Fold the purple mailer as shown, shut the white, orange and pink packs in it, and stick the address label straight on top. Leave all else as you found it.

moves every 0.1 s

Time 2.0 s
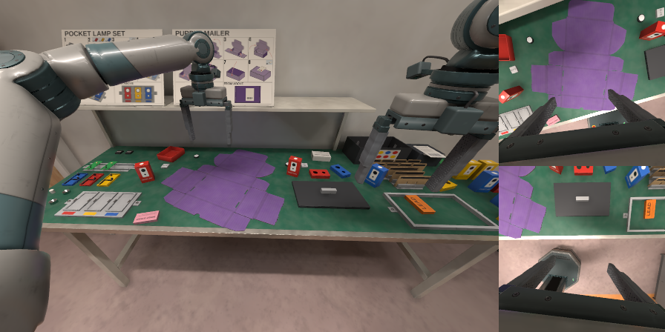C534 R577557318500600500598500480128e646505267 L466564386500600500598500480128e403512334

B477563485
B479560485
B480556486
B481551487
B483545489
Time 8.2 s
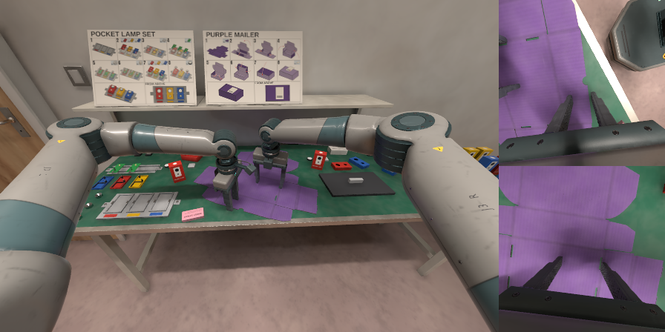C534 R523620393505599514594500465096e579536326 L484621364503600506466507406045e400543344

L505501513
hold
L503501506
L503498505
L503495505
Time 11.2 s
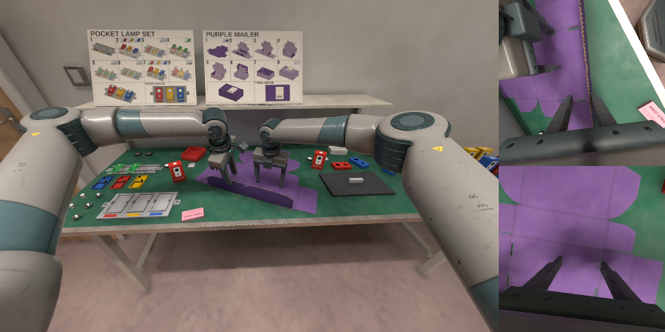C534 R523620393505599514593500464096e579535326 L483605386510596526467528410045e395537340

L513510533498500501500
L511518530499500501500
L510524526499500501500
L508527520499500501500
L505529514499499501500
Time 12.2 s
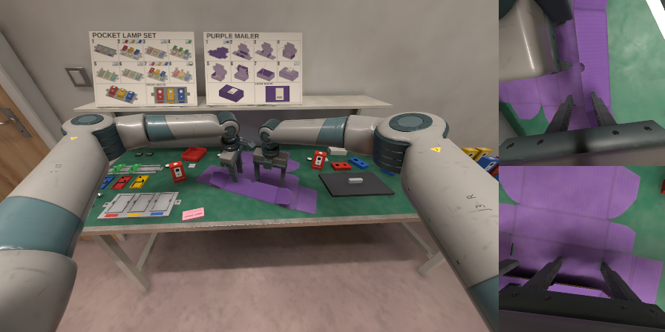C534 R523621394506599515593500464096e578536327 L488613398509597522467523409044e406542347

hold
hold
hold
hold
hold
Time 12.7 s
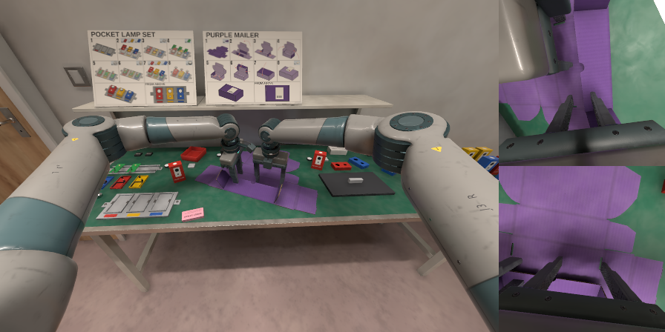C534 R523620393505599514593500464096e578536326 L488615398509597523467524409043e406543347

hold
hold
L497490494502502499500e492492496
L493470488504504499500e483483491
L489458477e475476486
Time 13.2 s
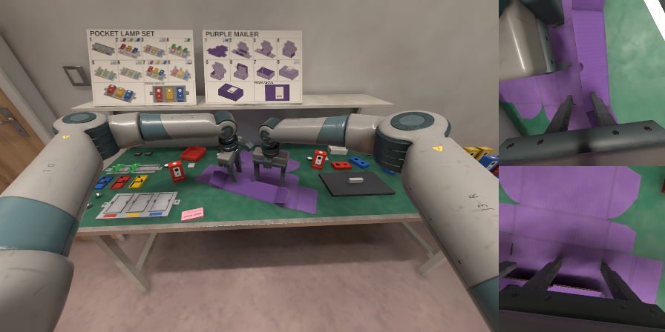C534 R522620393505599513593500464096e578535325 L486610395510596525465527410044e404541345

L487456469e475476485
L486462463500500500500
L487468465499498500500
L492477488497492497500
L497487513495485494506
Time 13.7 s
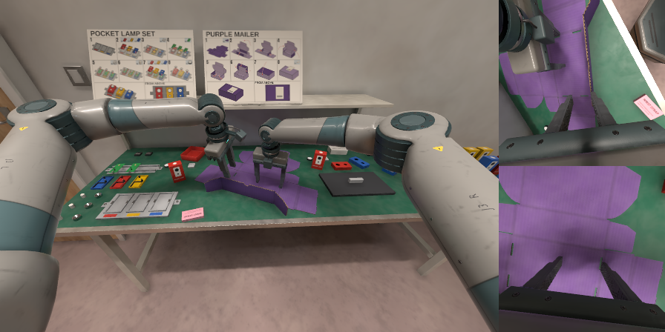C534 R523620393505599514593500464096e579535326 L481595385512596526469528409044e394532339

L500493529493480492500
L501496529494478491500
L501496526495478491500
L500498523496477490500e503502502
L500500524496477491500
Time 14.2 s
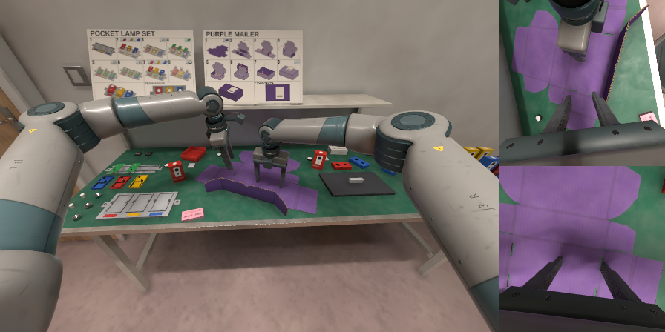C534 R523620393505599514593500464096e579535325 L481594397517596522503521402050e396534340

L500502525496477491505
L500504525496477491500
L500505526497477491500
L500506526497477491500
L500507526497477491500
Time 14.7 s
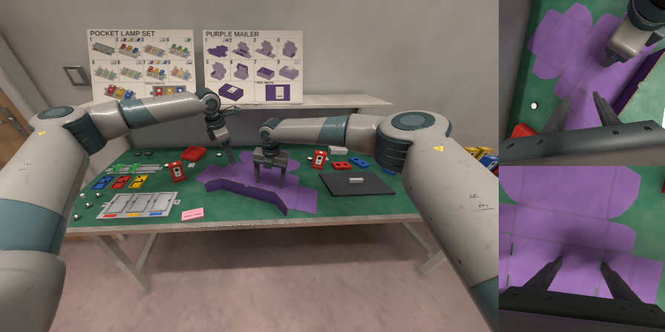C534 R523620393505599514593500464096e579535325 L481596407522595523539513409055e398537342

L499508527497477491500
L499509528497477491505
L498511528498478492500
L499512528498478492500e510508506
L498513528498478493500
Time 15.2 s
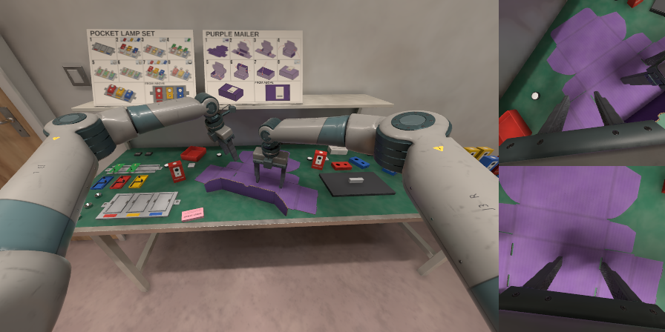C534 R523620393505599514593500464096e579535325 L480600419526593526568502426060e401541343

L499514528498477493500
L498517527498477494500
L498519526497477494500
L498522523497477495500
L499526519497478496500
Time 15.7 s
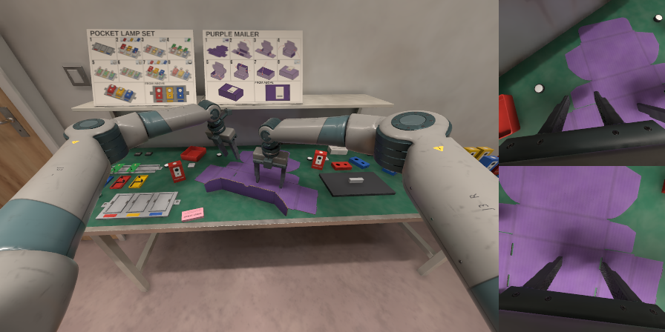C534 R523620393505599514593500464096e579535325 L479608430524592530588492453060e406545346

L499532511498483498500e511514505
L500534504e507515504
L501528499e503511502
L503516498501500500500
L503508498
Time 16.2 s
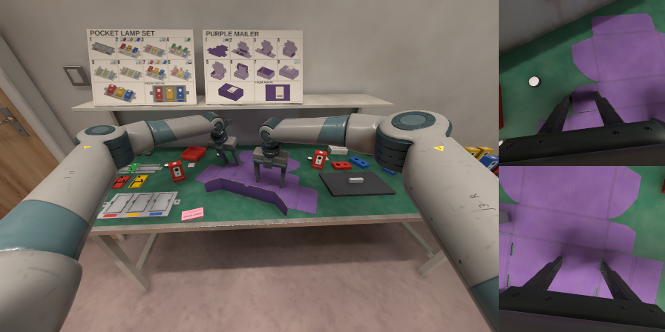C534 R523620392505599514593500464096e579535325 L479619432522592532593491464060e408550347

L505504498
L508503497500501501500
L511502496
hold
L507501498
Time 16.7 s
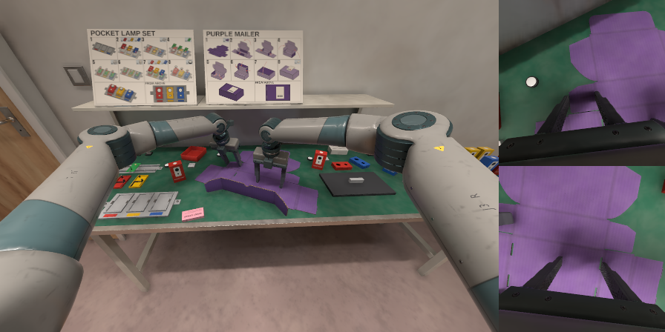C534 R523620393505599514593500464096e579535325 L481619431520592533593493463062e409550347

L506498498
L506494498
L507487497
L509481497
L511478496
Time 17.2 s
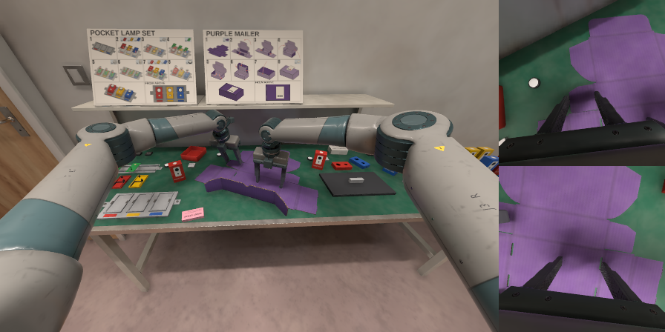C534 R523620392505599514593500464096e579535325 L481615431520592533593493463062e410548347

L514478495
L517480494
L519483493
L521486492
L518490493499501497500
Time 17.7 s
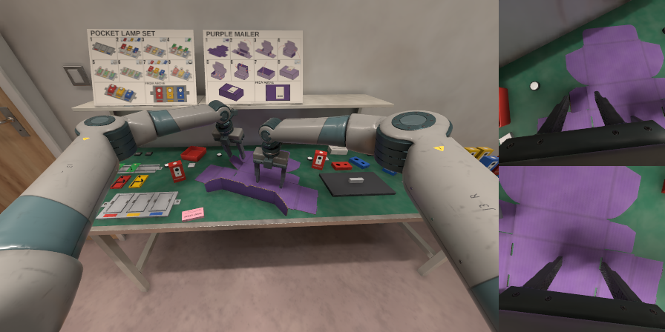C534 R523620393505599514593500464096e579535325 L486606429520592533593493463062e412544348

L497503501496501492500e490508497
L476516510494501487500
L472530512494500487500
L485531507497500490500
L507515497499500496500
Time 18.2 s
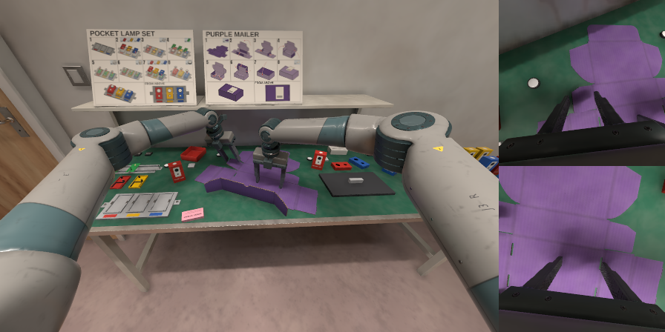C534 R523620392505599514593500464096e579535325 L480615432533590527591478463060e406551346

L522497491
L527482489
L525480490500500501493e514484504
L522486492502500505500e516484504
L517493494504500510484
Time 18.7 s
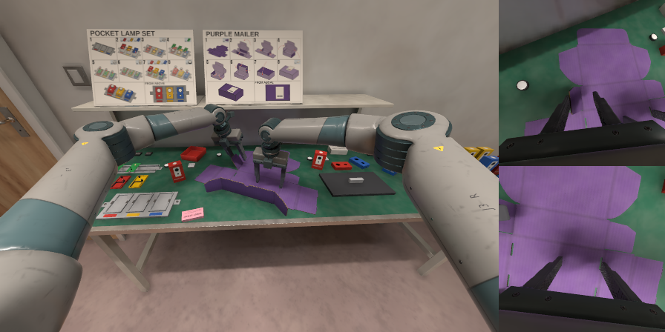C534 R523620393505599514593500464096e579535325 L489609428530591529591482463041e409547347

L512501495505500513500
L509507498505500514485
L505509508504500510500
L503510517502500506490
L501510522501500504500
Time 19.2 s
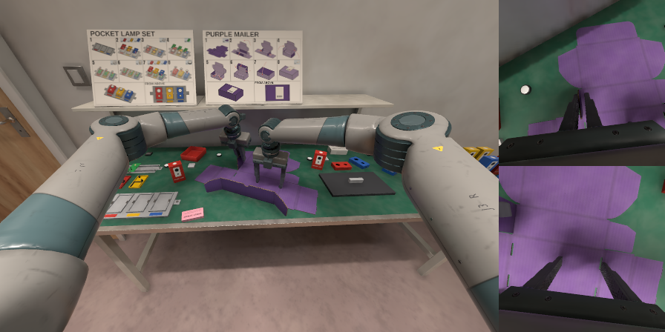C534 R523620393505599514593500464096e578535325 L492612430516593534593498463014e418544349

L503508520501500503493
L502506512
L502502503
hold
hold
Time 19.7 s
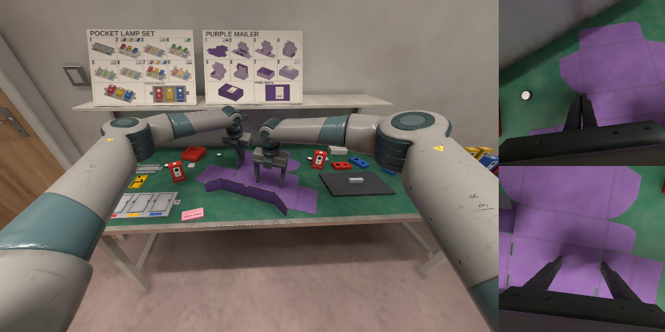C534 R523620392505599514593500464096e579535325 L492613434514593535593500463004e423546350

L500500499
L500500500500500500495
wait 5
L500501500
hold
hold
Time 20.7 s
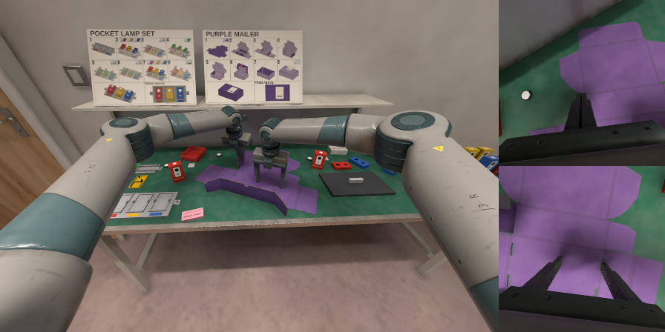C534 R523620393505599514593500464096e578535325 L492613434514593535593500463002e422546350

L498496497508500497500
L497491494516500494500e461495490
L496488491522500491500
L495489490522500491500
L496492490522500491500
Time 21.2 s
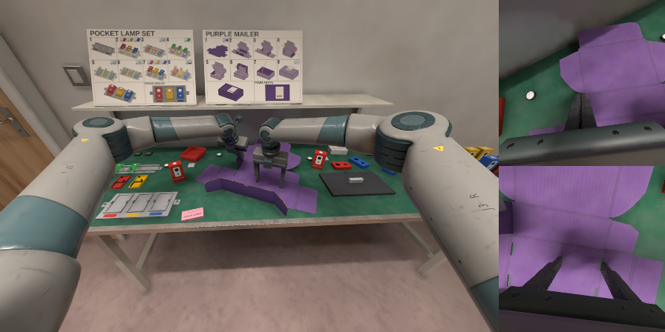C534 R523620393505599514593500465096e579535325 L491610432522581554593500463002e407545347

L496495489521500492500
L496501486
L495507484
L494511482
L494514479496501501500
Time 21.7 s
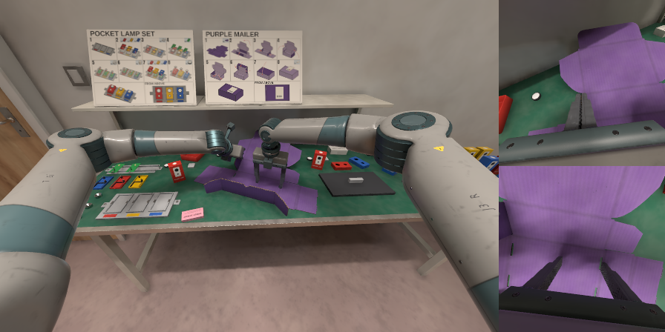C534 R522620392505599514594500466096e579535325 L489607428527566570593500464002e396550342

L494517478
L494520477
L494523477
L494526477e492503496
L494528479
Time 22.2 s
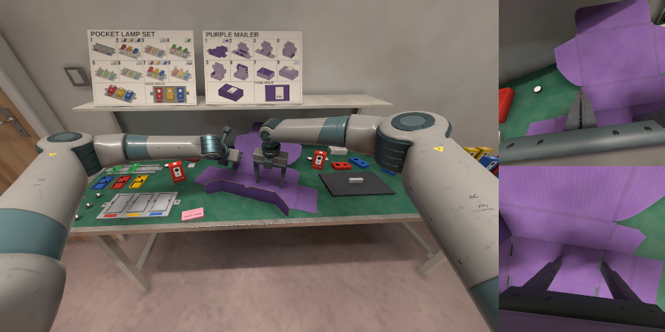C534 R523620393505599514594500466096e579536326 L486608422528565571593499464002e391551340

L494529480
L495530481
L495531482
L495532484
L496532485
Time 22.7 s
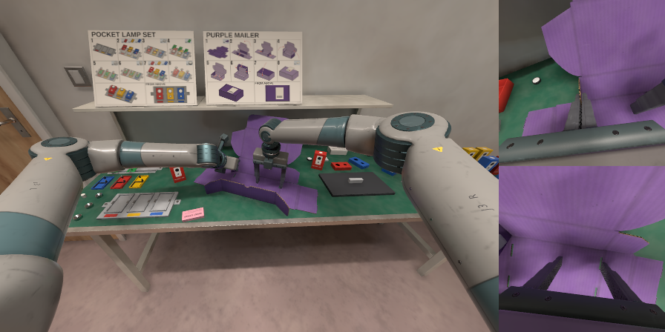C534 R523620393505599514594500466096e579536326 L484613416528565571593499464002e388554339

L496532487
L497530489
hold
L500519496
hold
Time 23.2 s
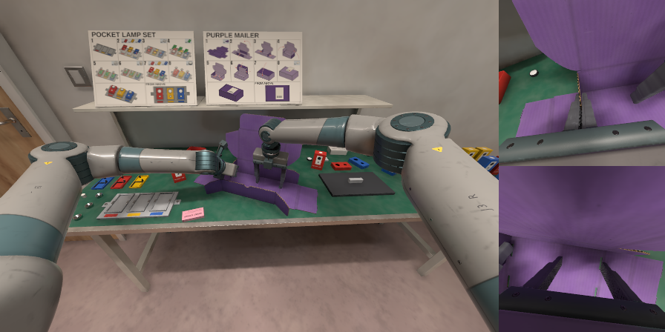C534 R523620393505599514594500466096e579536326 L483618413528566570593500463003e386556338

hold
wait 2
L501515499
L501516498
L500517498
L500518498
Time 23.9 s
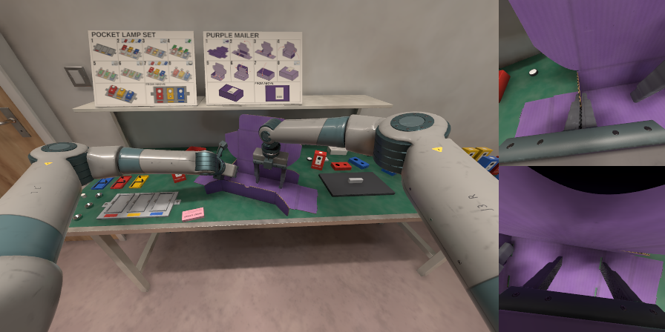C534 R523620393505599514594500466096e579536326 L483619413528566569593500463002e386557338

hold
hold
R511496496503498502496
R524479493506494504479e542480486
R542479490511489506500e569479476
R552486487515486508460e583486468
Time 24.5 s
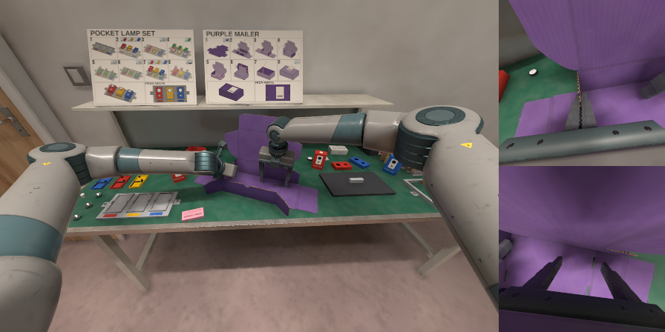C534 R529616391501598520596505472096e590531322 L483618412529566569593499462002e386557337

R554499485516484508460e588500462
R552501485516483509460e584507458
R550498486516483509471
R549498489515484508467
R544500504513487506500
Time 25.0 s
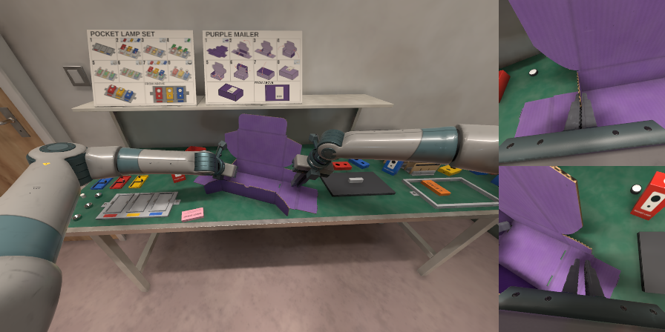C534 R551615385482589541598520499007e625533303 L482618412528566569593500462002e385557337

R537501522509490504493
R525503538504495502500e503515501
R513503545500500500500e485508515
R492503537e474503523
R475501523e472500523
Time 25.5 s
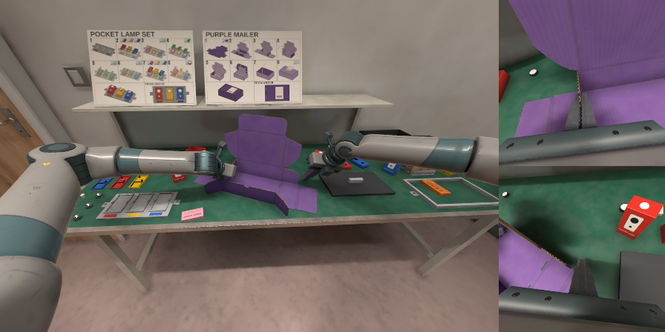C534 R561616398476586545597523508000e628539302 L482618412528566570593500463002e385557337

R466500500e480496515
R465500481500501500500e490492506
R469501464501506500500
R467501458501511501500
R468501465501517501500
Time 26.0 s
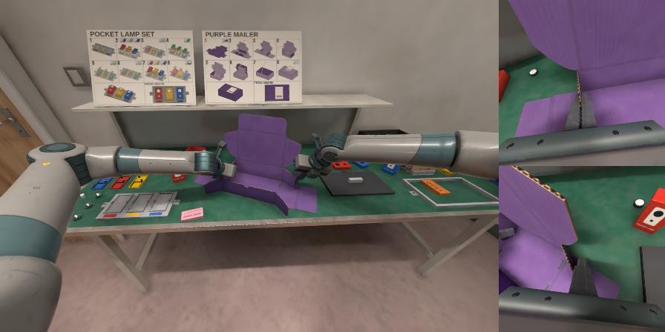C534 R547616390479585547597523503000e623535305 L482618412528566570593500463002e385557337

R468501477501521502500
R464501491502524502500
R461501501502524502500
R458500514502522501500e446501531
R459500526501517501500e443501529
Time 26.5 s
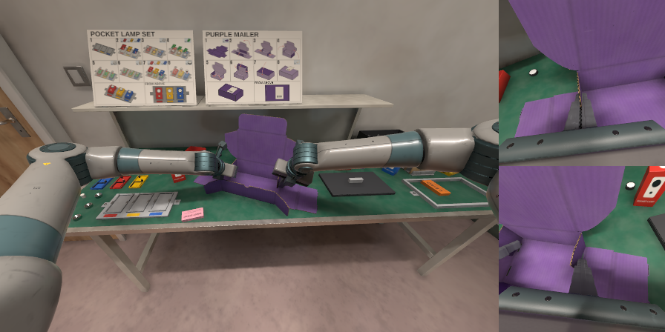C534 R532616386494584554592525472000e609534314 L482618412528566570593500463002e385557337

R467500536
R480500539500502501500
R493500526500498500500
R502497506500497501500
R510483481496497502500
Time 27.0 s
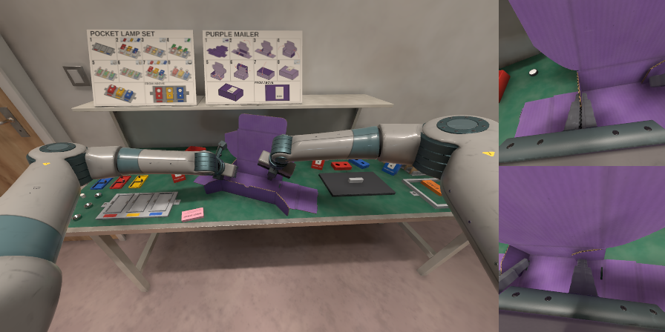C534 R524616398497584554590525466000e597536320 L483618412528566569593500463002e385557337

R518467465492497503500e531475481
R523452460493498503500e535466475
R524448460e535464472
R514461451494499502500e530472475
R502479439491498503500e523481480
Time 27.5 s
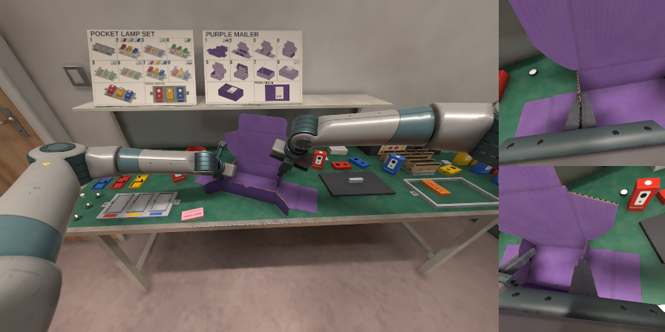C534 R532598382492587548590526466000e610523311 L483618412528566569593500463002e385557337

R493495429488497504500e518489485
R489501425488496504500e516493487
R489507425488497503500e513498491
R490515430489497503500e510502494
R494535456493498502500e504516503
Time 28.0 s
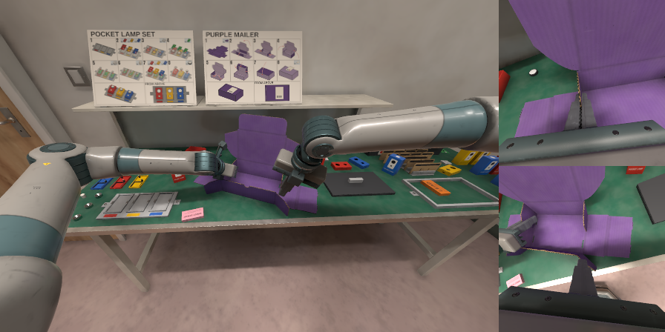C534 R527599352486593534590526466000e617520305 L483618412528566569593500463002e385557337

R500551486497499501500
R510551510
R519537522
R529519532499500500500
R532508540497500501500e514512493
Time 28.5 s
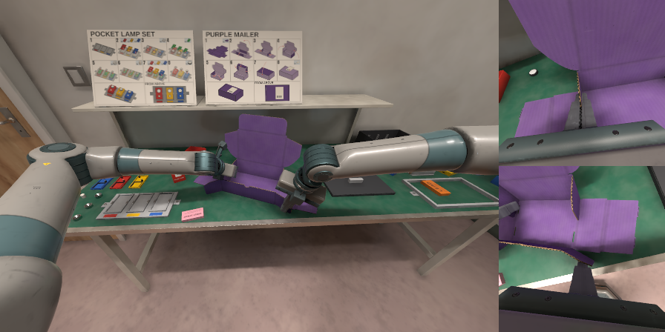C534 R532615353485594531591526466000e620531307 L483618412528566570593500463002e385557337

R521502547494499502500e503508500
R504501550492498503500
R483500548492497503500
R468500541492497503500
R455499527492498503500
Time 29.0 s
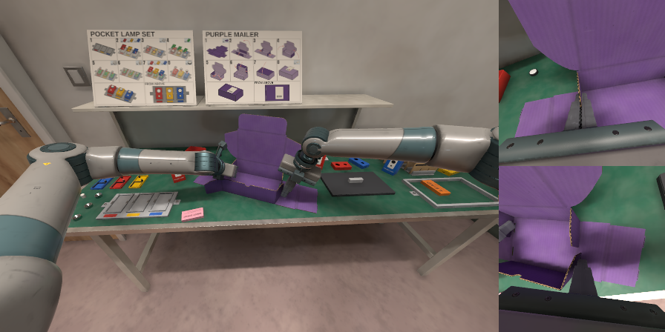C534 R533616373480596520591526466000e614536312 L482618412528566570593500463002e385557337

R448500512492498503500e454509526
R450500495e462502519
R459500483497499502500e475497511
R479500485500500501500e490497504
R498497495e501497499
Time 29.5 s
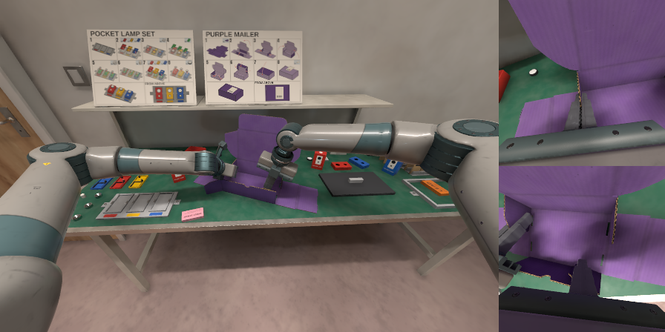C534 R515616372477597512591526466000e601537319 L483618412528566570593500463002e386557337

R520484509502500500500
R535468517502501499500
R545453515502501498500
R549449507502501496518
R558464501504501490500e525473479
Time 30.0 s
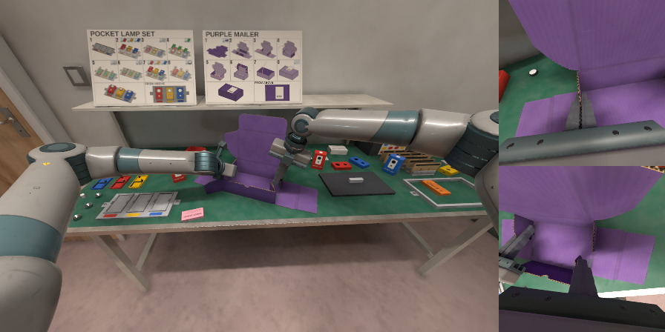C534 R528602376479597515591525466012e608530314 L483618412528566569593500463002e385557337

R567486497506502484533e524474478
R572509494506502482500
R570523492505502485515
R560536489503501491500
R547545487501500497500
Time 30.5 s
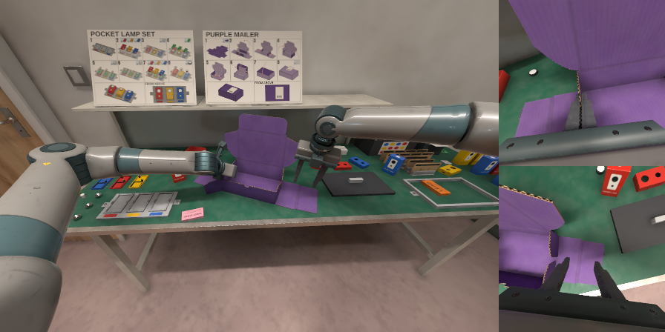C534 R556604374499597523593509465060e621526305 L483618412528566569593500463002e385557337

R528544489e521522491
R512536494
R501521499
hold
hold
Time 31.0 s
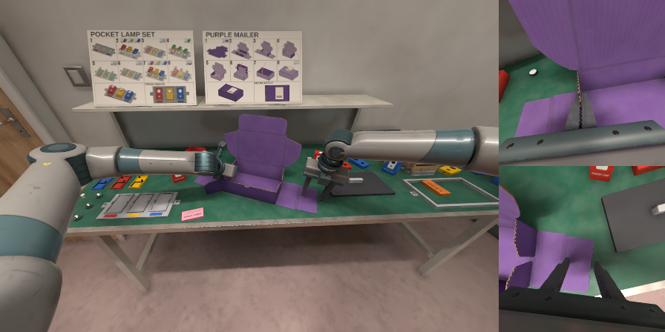C534 R563618371499597523593509465060e626533302 L483619412528566570593500463002e385557337

hold
R498505502
R497509503499501500500
R495509504
R494506503
R492503503
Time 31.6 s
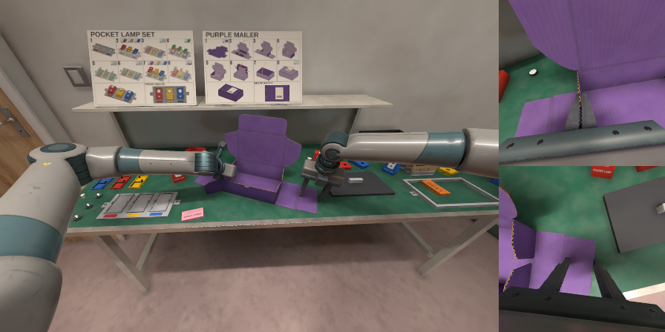C534 R562620372500598522593508464061e624534304 L482619412528566570593500463002e385557337

R490502503
R491499503
R494496502
R494490502501499502500
R493484503
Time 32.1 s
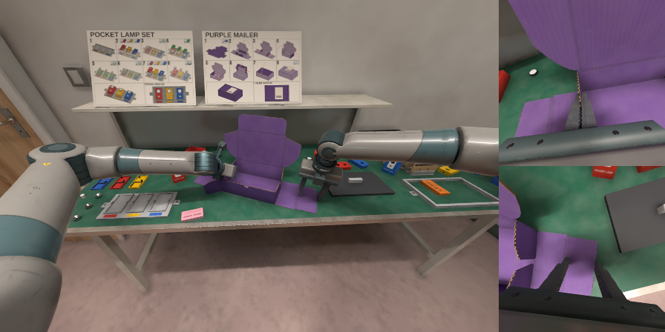C534 R560619372501598521593507464062e623533305 L482619412528566570593500463002e385557337

R491479504
R487477505
R483476506e490486503
R480476508
R476479509
